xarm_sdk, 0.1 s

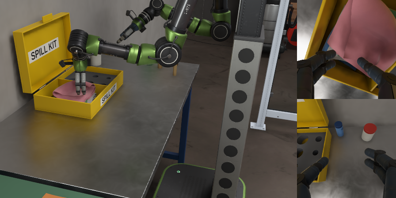R 503 -119 203, 71 5 -70, 8 -100 1, 72, tips 0 -45 146, 12 44 147, -12 44 147. L 531 308 95, 0 -1 -100, 38 -92 1, 42, tips 0 30 146, 12 -29 147, -12 -29 147. Base. Camera -96 1570 713, 23 -87 -43, -96 -27 4
right.set_servo_cartesian([503.4, -119.2, 202.9, 179.6, -45.2, 5.0])
right.set_gripper_position(487)
right.move_thumb(0.0, -45.4, 145.5)
right.move_index(11.5, 44.1, 146.7)
right.move_middle(-11.5, 44.0, 146.7)
left.set_servo_cartesian([530.6, 307.8, 94.8, 179.4, -0.1, 22.5])
left.set_gripper_position(286)
left.move_thumb(0.0, 30.4, 145.8)
left.move_index(11.5, -29.1, 146.7)
left.move_middle(-11.5, -29.1, 146.6)
base.move(0.0, 0.0, 0.0)

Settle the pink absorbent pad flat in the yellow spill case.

right.set_servo_cartesian([503.7, -119.3, 202.8, 179.7, -45.2, 5.0])
right.set_gripper_position(491)
right.move_thumb(0.0, -45.6, 145.5)
right.move_index(11.5, 44.5, 146.8)
right.move_middle(-11.5, 44.3, 146.7)
left.set_servo_cartesian([528.2, 307.1, 96.0, 174.4, -0.8, 25.5])
left.set_gripper_position(218)
left.move_thumb(0.0, 25.0, 145.8)
left.move_index(11.5, -24.5, 146.7)
left.move_middle(-11.5, -24.5, 146.5)
base.move(0.0, 0.2, 0.0)
